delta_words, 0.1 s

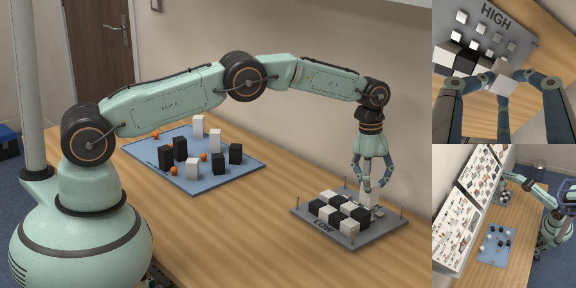R 391 769 1303, 6 99 -11, 58 -13 -81, 35, tips 0 -24 145, 23 12 146, -24 12 146. Base. Camera 897, -1 44 90, 100 3 0

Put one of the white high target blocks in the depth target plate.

R right 8 down 1 near 5 tipaway 0 close 15t500512495i477493490m523492490
